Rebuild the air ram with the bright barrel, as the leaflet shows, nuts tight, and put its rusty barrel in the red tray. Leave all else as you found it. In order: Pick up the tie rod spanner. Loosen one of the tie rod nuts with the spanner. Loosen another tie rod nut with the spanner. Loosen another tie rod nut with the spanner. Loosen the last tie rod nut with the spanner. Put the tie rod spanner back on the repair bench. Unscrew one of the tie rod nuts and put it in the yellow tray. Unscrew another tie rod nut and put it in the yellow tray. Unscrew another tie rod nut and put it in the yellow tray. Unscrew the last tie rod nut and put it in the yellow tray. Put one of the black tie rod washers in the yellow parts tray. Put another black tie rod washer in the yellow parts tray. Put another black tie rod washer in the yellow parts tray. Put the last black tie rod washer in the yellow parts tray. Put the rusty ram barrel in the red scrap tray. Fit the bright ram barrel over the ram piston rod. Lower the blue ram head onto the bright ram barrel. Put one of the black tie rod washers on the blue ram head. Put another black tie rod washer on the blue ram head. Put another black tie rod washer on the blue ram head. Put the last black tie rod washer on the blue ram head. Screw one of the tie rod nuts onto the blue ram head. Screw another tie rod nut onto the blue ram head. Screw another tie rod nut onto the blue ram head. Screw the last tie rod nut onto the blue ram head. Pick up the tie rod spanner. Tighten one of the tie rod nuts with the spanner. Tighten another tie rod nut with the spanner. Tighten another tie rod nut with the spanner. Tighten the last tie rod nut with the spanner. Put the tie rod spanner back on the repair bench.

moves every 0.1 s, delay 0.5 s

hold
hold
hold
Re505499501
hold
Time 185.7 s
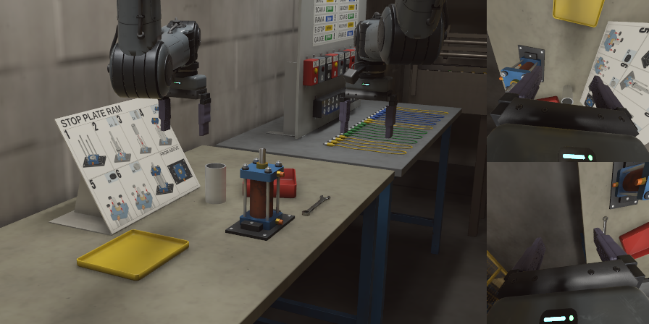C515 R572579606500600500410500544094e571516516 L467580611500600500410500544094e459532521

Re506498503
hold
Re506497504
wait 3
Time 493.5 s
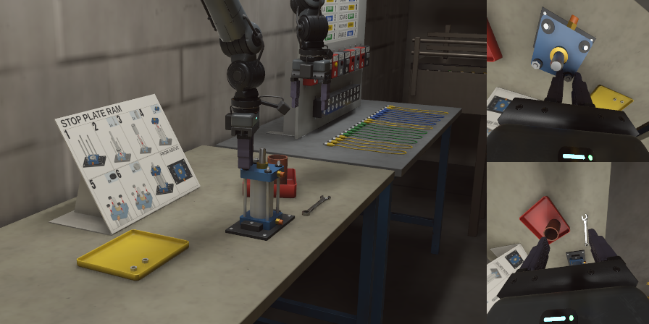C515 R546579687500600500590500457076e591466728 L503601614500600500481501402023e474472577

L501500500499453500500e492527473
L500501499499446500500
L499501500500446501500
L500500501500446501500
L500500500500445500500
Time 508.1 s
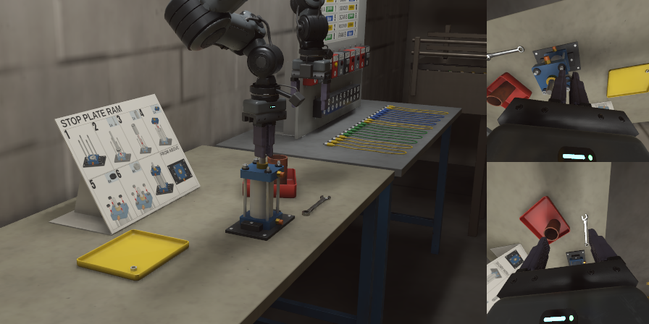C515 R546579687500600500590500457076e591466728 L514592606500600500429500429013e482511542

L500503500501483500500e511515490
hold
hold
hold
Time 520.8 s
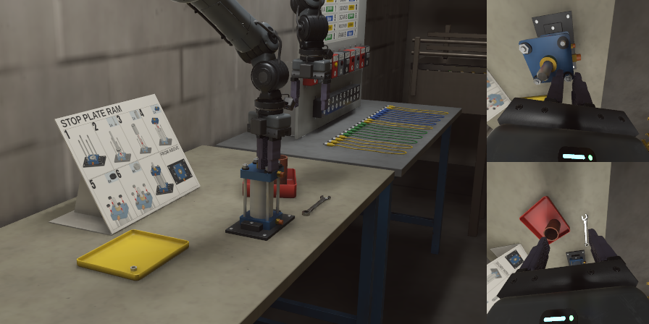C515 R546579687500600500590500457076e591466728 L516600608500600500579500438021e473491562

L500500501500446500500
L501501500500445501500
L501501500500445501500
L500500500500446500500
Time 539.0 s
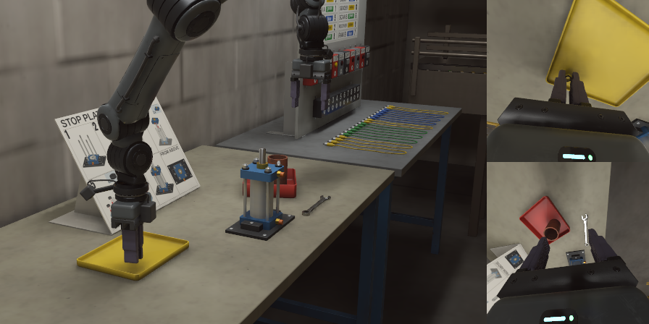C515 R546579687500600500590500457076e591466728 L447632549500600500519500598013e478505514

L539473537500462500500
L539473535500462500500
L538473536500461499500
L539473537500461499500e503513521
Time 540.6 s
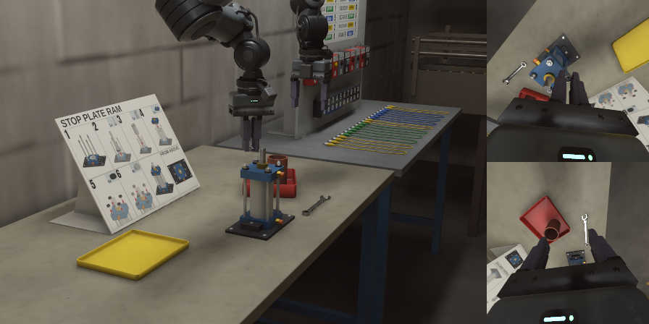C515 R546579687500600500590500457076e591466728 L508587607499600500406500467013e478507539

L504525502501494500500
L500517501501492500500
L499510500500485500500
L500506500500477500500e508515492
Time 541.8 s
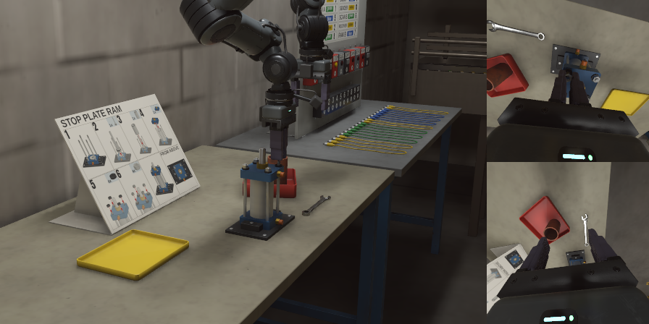C515 R546579687500600500590500457076e591466728 L523598621501600500457500410013e486510560

L501505500
L500503500
hold
hold
L500501500500525500500
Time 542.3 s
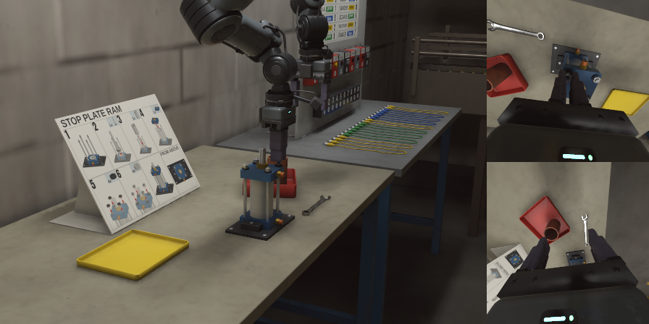C515 R546579687500600500590500457076e591466728 L523599621500600500457500410013e486510561

L500501501500550500500
L500501501500558500500
L500501501500558500500e490481513
L500501501500559500500
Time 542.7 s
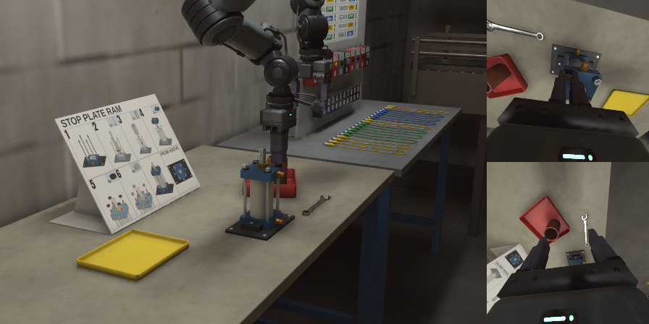C515 R546579687500600500590500457076e591466728 L523600621500600500457499410013e487511561

L500501501500559500500
L500501501500558500500e495480515
L500501501500558500500
L500501501500559500500
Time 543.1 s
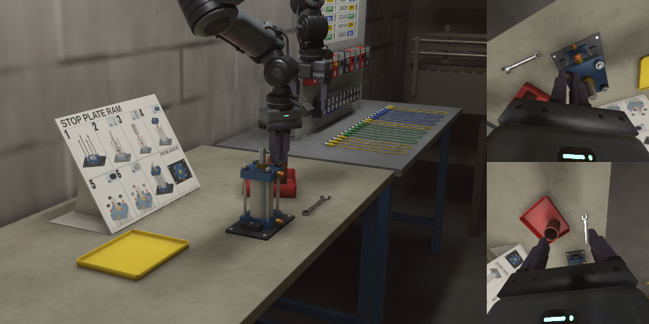C515 R546579687500600500590500457076e591466728 L523600621500600500409500460013e485507563

L500501501500559500500e499478518
L500501500500559500500
L500501500500559500500
L500501500500558500500
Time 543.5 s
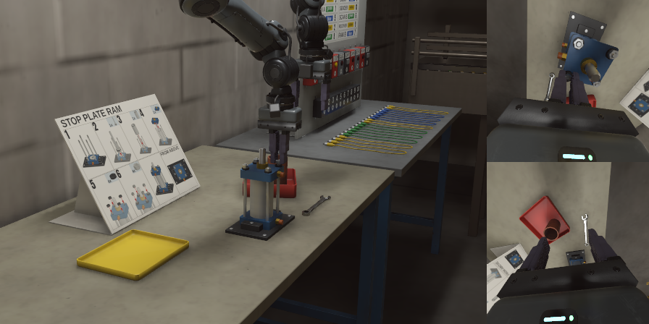C515 R546579687500600500590500457076e591466728 L523600621500600500411500546013e481498569

L500501500501558500500e502486512
L500501500501559500500e501496504
L500501500500559500500e500502499
L500501500500558500500e501504499
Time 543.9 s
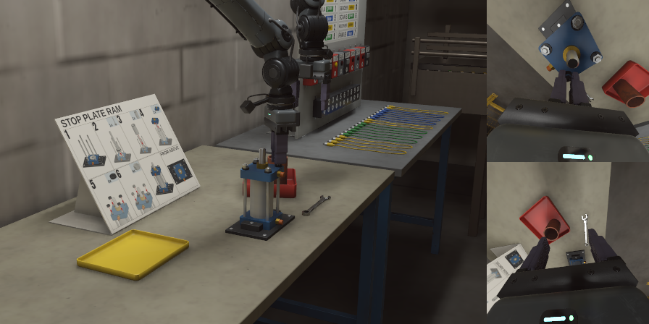C515 R546579687500600500590500457076e591466728 L523600621500600500481500598013e480489577

L500501500500558500500e501499502
L500501500500558500500e501498502
L500501500500559500500e500500500
L500501501500558500500e500502499
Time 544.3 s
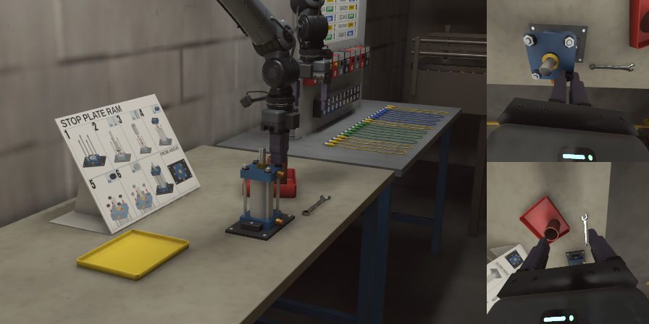C515 R546579687500600500590500457076e591466728 L523600621500600500565500576013e481483582

L500501501500558500500e500502499
L500501501500559500500e499501498
L500501500500559500500e500502499
L500501500500558500500e501499502
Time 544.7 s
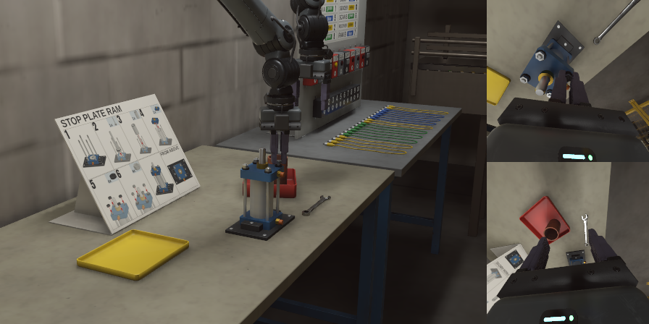C515 R546579687500600500590500457076e591466728 L523600621500600500600500496013e481483582

L500501501500558500500e501497503
L500501501500558500500
L500501501500554500510
L500501500500534500508
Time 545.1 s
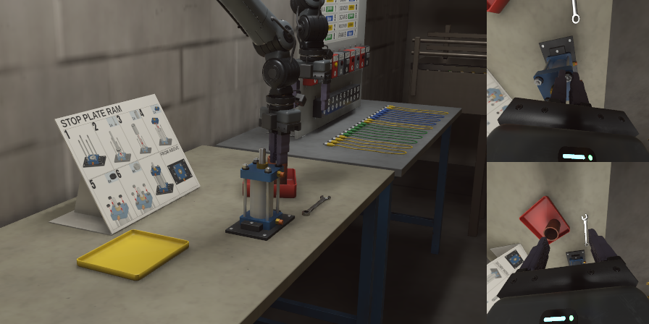C515 R546579687500600500590500457076e591466728 L523600621500600500559500419013e481483582

hold
L500501500500502500500
hold
hold
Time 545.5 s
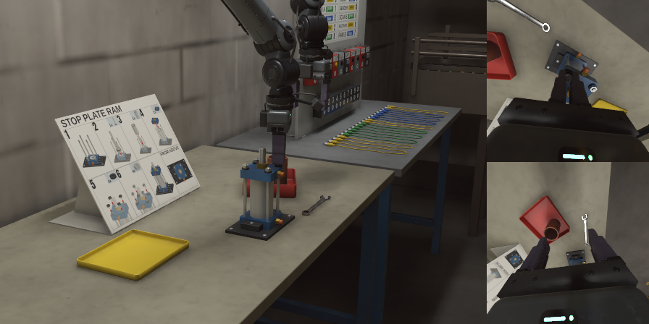C515 R546579687500600500590500457076e591466728 L523600621500600500475500403013e482481584

hold
hold
L500500501500476500500
L500500501500453500500
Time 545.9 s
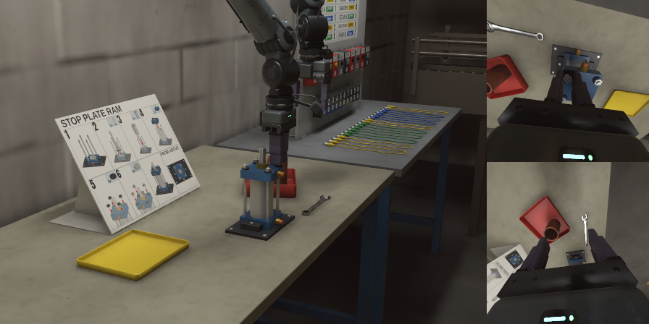C515 R546579687500600500590500457076e591466728 L523600621500600500456500410021e483477587

L500500499500446500500
L500500499500445500500
L500500500500445500500
L500500500500446500500
L500500500500446500500
L500500500500446500500
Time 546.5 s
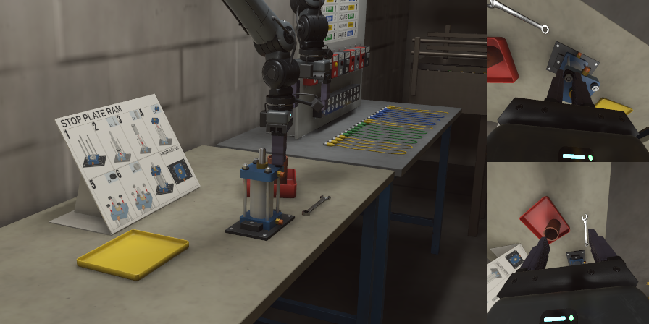C515 R546579687500600500590500457076e591466728 L523600621500600500490500401021e482481584

L500500500500446500500
L500500500500446500500
L500500500500445501500
L500501500500445501500
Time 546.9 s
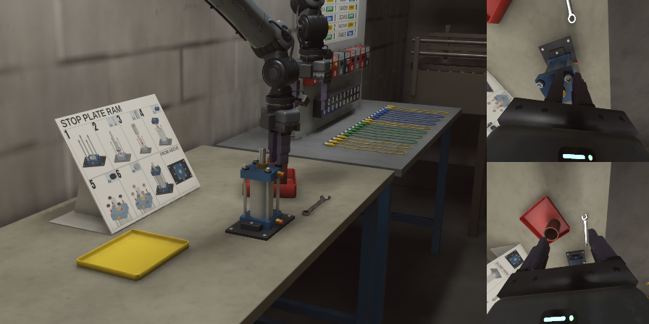C515 R546579687500600500590500457076e591466728 L523600621500600500567500426021e480490576

L500501500500446500500
L500500500500446500500
L500500500500445500500e506511493
L500500500500445500500e504506496
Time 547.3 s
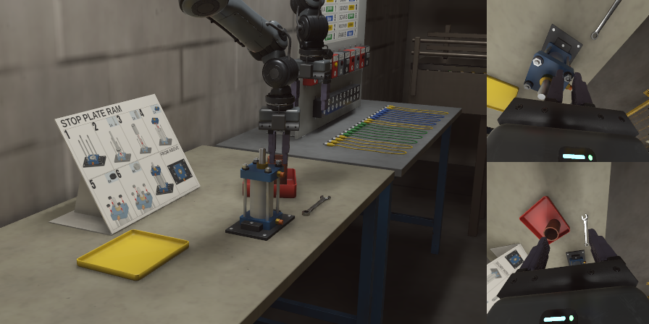C515 R546579687500600500590500457076e591466728 L523600621501600500600499500021e481499569

L499500500500446500500e501501499
L501500500500446500500e499499502
L501500500500445500500e500501501
L500500500500446500500e500500501
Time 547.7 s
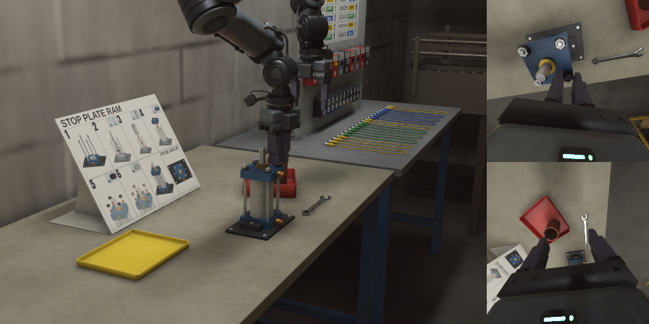C515 R546579687500600500590500457076e591466728 L523600621500600500566500575021e484507563

L500500500500446500500e500498502
L500500500500445500500e501501500
L500500500500445500500e501500500
L500500500500445500500e501501499
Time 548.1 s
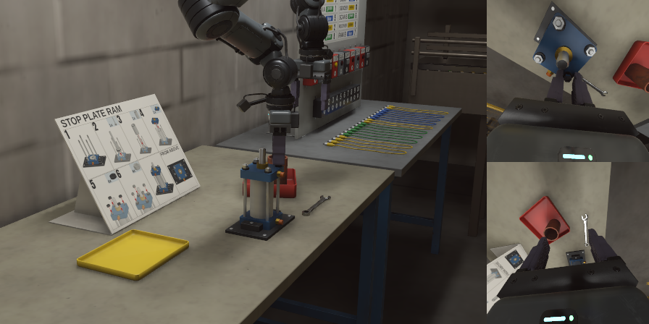C515 R546579687500600500590500457076e591466728 L523600621500600500489500599021e485508562

L500500501500446500500e501501500
L500501499500446500500e499499501
L500500500500445500500e501503498
L500499500500445500500
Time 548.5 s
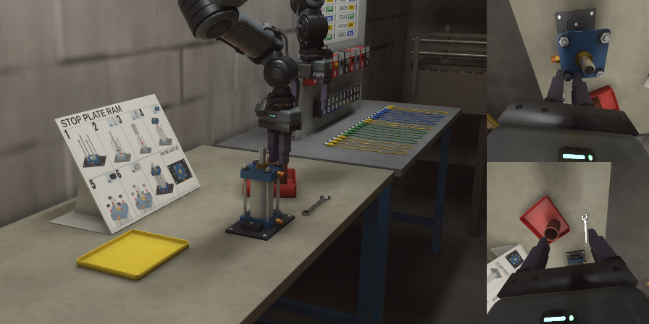C515 R546579687500600500590500457076e591466728 L523600621500600500419500558021e485508562

L500500500500445500500
L500500500500450500488e509512492
L500500500500469500500
L500500500500489500500
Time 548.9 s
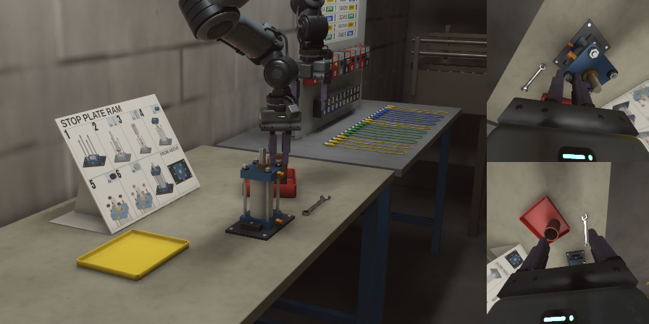C515 R546579687500600500590500457076e591466728 L523600621500600500402500478021e485508562

hold
hold
hold
L500500501500505500496
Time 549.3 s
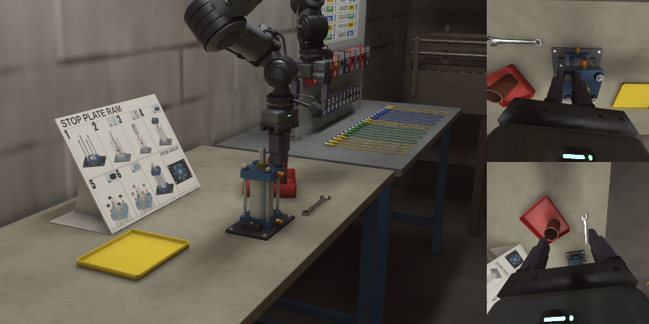C515 R546579687500600500590500457076e591466728 L523600621500600500449500414021e489514559

L500500501500525500500
L500500501500547500500
L500500501500556500500e489484511
L500500501500558500500
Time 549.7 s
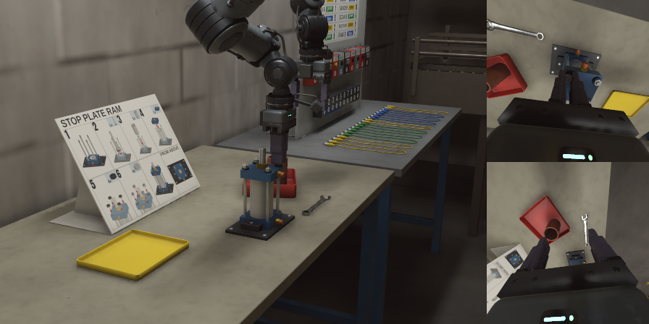C515 R546579687500600500590500457076e591466728 L523600621500600500458500409013e489514558

L500500501500559500500
L500500501500558500500e491480513
L500500501500558500500
L500500501500559500500
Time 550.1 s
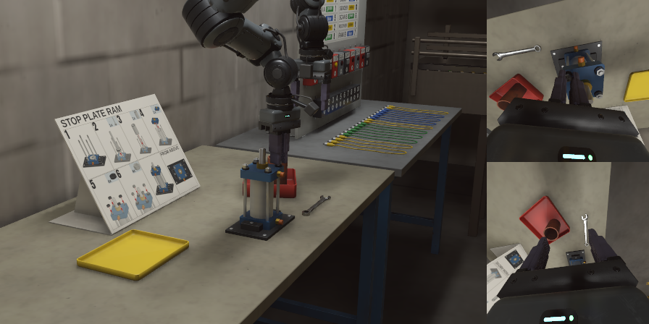C515 R546579687500600500590500457076e591466728 L523600621500600500420500440013e487512560

L500500501500558500500e495480515
L500500501500558500500
L500500501500559500500
L500500501501559500500e499478518
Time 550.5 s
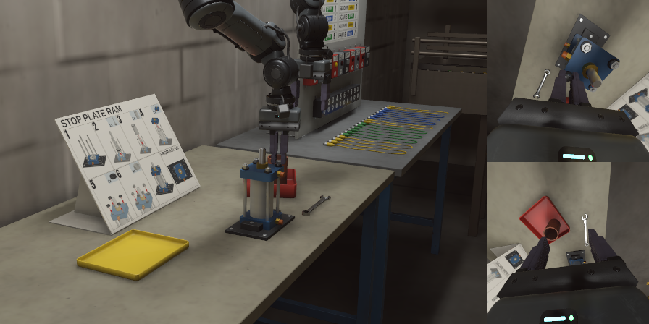C515 R546579687500600500590500457076e591466728 L523600621500600500403500525013e483504565

L500500501501558500500
L500500501500558500500
L500500501500558500500
L500500501500559500500e501489508
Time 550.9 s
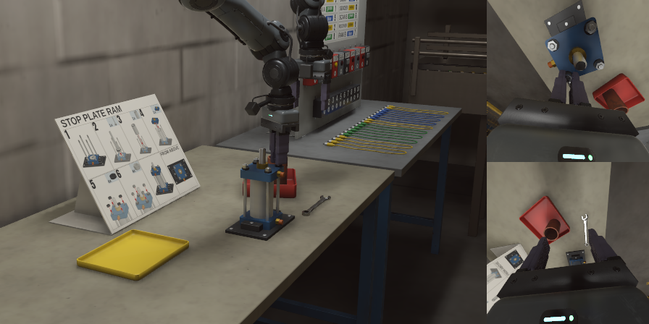C515 R546579687500600500590500457076e591466728 L523600621500600499459501591013e481495572

L500500501500559500500e500499501
L500500501501558500500e500501499
L500500501501558500500e500501499
L500500501500558500500e499502498
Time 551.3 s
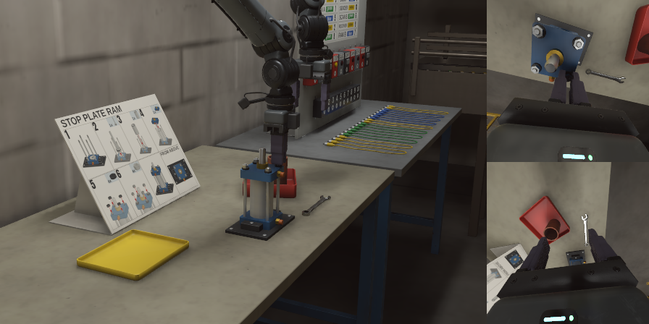C515 R546579687500600500590500457076e591466728 L523600621500600499546500589013e481486580

L500500501500559500500e499502498
L500500501500559500500e499501498
L500500501500558500500e501498502
L500500501500558500500e501497503
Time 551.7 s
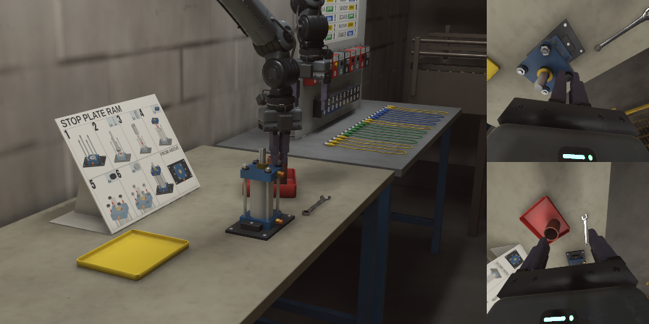C515 R546578687500600500590500457076e591466728 L523600621500600500598500519013e481483582

L500500501500559500500e500499501
L500500501500559500500
L500500501500558500500
L500500501500554500510e507482516
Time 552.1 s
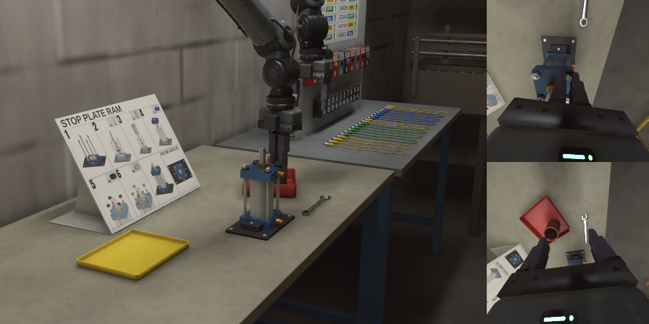C515 R546579687500600500590500457076e591466728 L523600621500600500576500435013e481484581

L500500501500534500508
Le500501499
hold
hold
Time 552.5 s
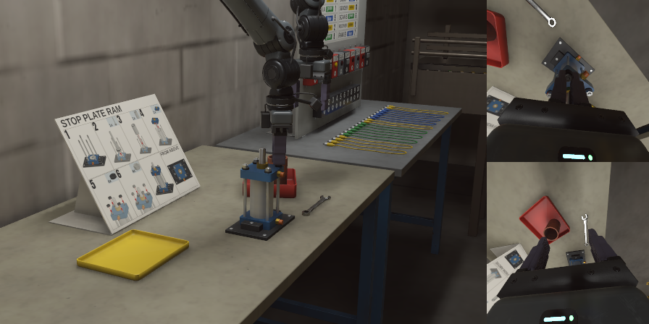C515 R546579687500600500590500457076e591466728 L523600621500600500496500400013e482481584

hold
hold
hold
hold
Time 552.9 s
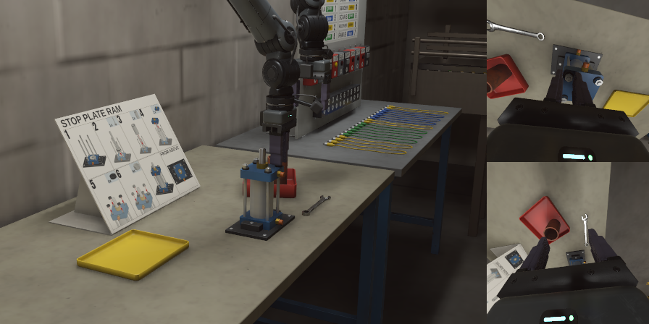C515 R546579687500600500590500457076e591466728 L523600621500600500457500410021e483477587

L500500499500475500500
L500500499500450500500
L500501499500443500500
L500501500500442500500
L500500500500441500500
L500500499500442500500
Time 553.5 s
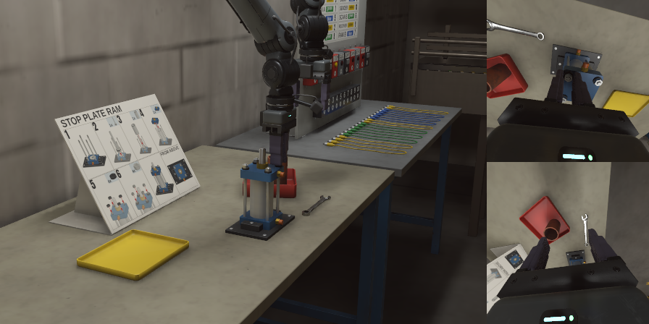C515 R546579687500600500590500457076e591466728 L523600621500600500462500408021e483477587

L500500500500442500500
L500501500500442500500
L500501500500442500500
L500500500500442501500
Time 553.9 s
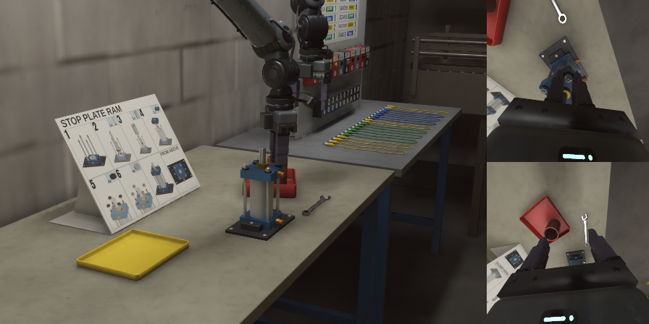C515 R546579687500600500590500457076e591466728 L523600621500600500547500412021e481487579

L500500500500442501500
L501500500500441500500
L500500500500441500500
L500500501500442501500
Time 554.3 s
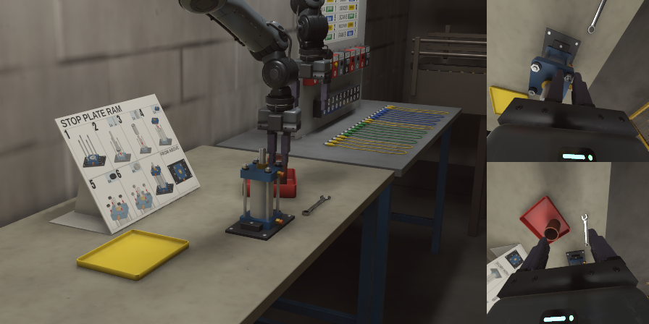C515 R546579687500600500590500457076e591466728 L523601621500600500598500482021e481496571

L500500500500442501500
L500500500500442500500e503507495
L500501500500442500500e498499501
L499500501500442500500e501501500
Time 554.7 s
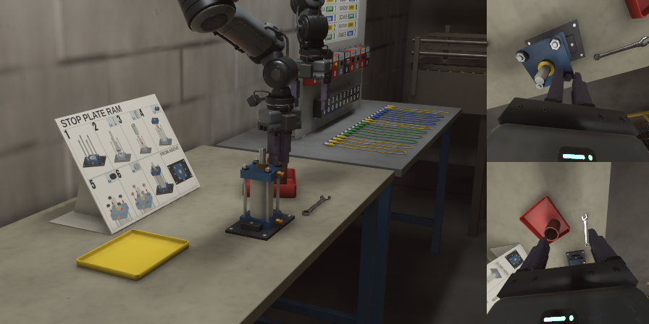C515 R546579687500600500590500457076e591466728 L523600621500600500575500566021e484505564

L501500500500441500500e502502499
L501500499500441500500e500499500
L500500500500442500500e500500500
L499500500500442500500e500500500
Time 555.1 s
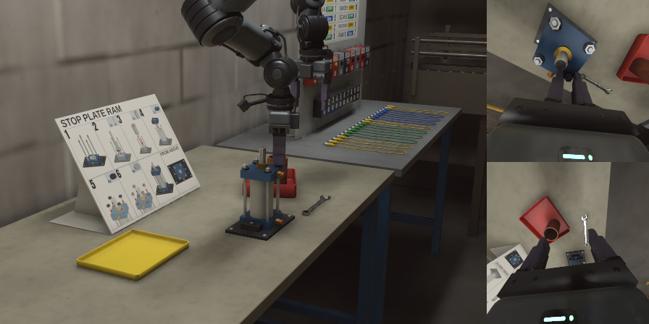C515 R546579687500600500590500457076e591466728 L523601621500600500496500600021e487511560

L500500500500442500500e499499501
L500500500500441500500e500500501
L500500500500441500500e501501500
L500500500500442500500
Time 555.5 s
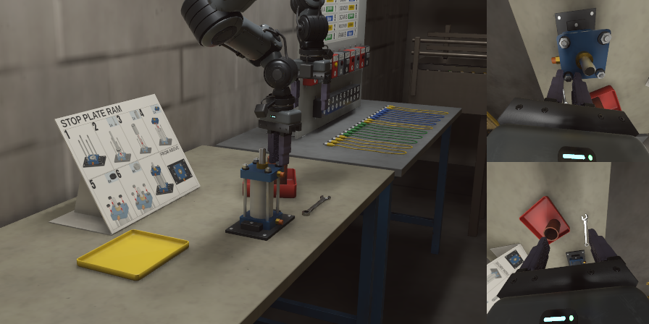C515 R546579687500600500590500457076e591466728 L523600621500600500419500559021e487511560

L500500500500442500500
L501500500500446500488e510513492
L500500500500466500500
hold
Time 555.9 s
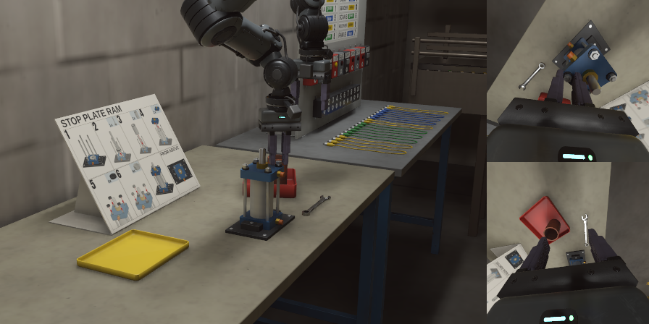C515 R546579687500600500590500457076e591466728 L523601621500600500404500473021e487511560

hold
L500500500500500500500
hold
L500500500500504500496
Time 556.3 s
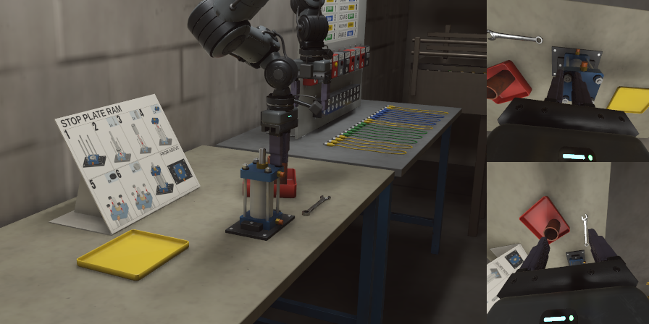C515 R546579687500600500590500457076e591466728 L523600621500600500454500411021e490516557

L500500500500525500500
L500500500500547500500e486482512
L500500500500557500500e483474517
L500500500500558500500
L500500500500558500500e490480514
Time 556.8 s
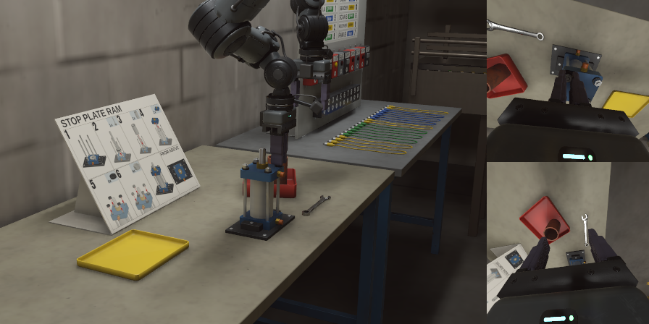C515 R546579687500600500590500457076e591466728 L523600621500600500458500409013e491516557

L500500500500558500500
L500500500500559500500
L500500500500559501500
L500500500500558501500
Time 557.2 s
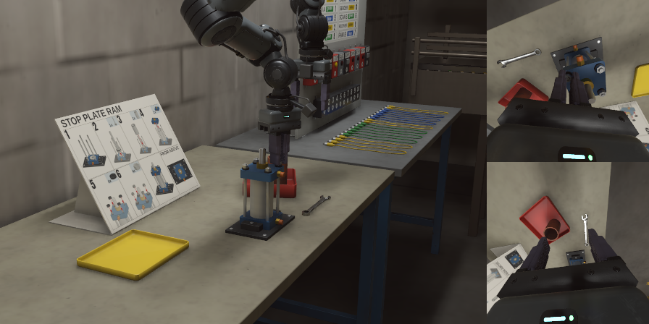C515 R546579687500600500590500457076e591466728 L523600621500600500414500449013e486510561

L500500500500558500500
L500500500500558500500
L500500500500558500500
L500500500500559500500e500478518
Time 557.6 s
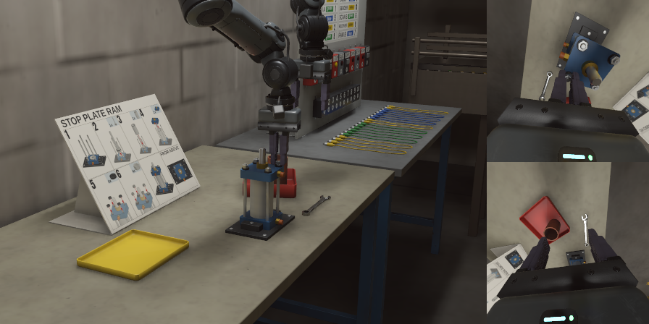C515 R546579687500600500590500457076e591466728 L523601621501600500407501536013e482501567

L500500500500559500500
L500500500500558500500
L500500500500558500500e502489510
L500500500500558500500e500497502
